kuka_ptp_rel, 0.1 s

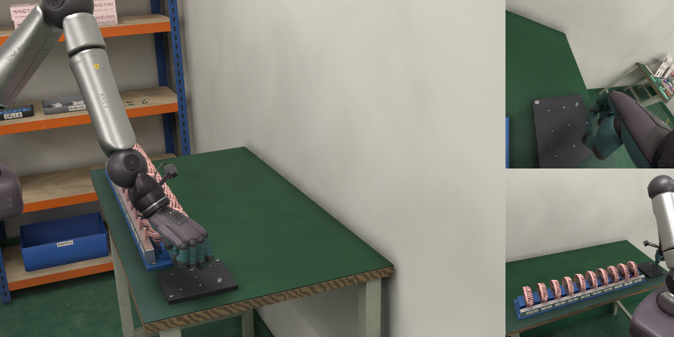R joints 33 48 -30 111 -41 -16 63, 332 -428 825, 1 0 -100, 41 -91 0, 0, tips 18 36 106, 20 52 108, 6 44 66, -10 42 59, -21 40 54. Torso joints 677. Base. Camera -249 -1376 1408, 58 74 -32, 77 -63 -5

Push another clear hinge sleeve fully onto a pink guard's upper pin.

PTP_REL {A1 -3.76, A2 -2.42, A3 -1.93, A4 3.21, A5 2.05, A6 0.39, A7 -0.92}
